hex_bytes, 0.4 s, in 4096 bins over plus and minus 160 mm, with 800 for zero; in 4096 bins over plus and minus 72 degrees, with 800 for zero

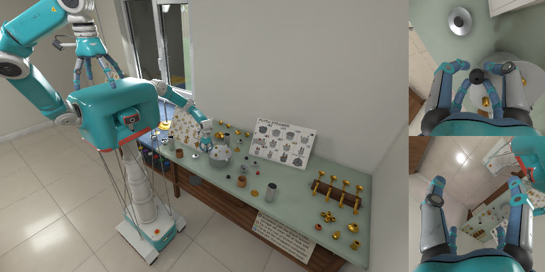R -335 184 608, 0 100 0, 61 0 79, 126, tips 0 -73 123, 72 0 123, 0 72 123, -72 0 123. L 11 860 1123, 0 100 1, 12 -1 99, 36, tips 0 25 123, 25 0 123, 0 -25 123, -26 0 123. Base. Camera 970, 0 55 84, 100 0 0

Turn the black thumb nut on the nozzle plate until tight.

8008008008008008000008008008008008008008008008008008008007EB7E57FA800800800C598007CA8017C580080180083B801840800809800800800
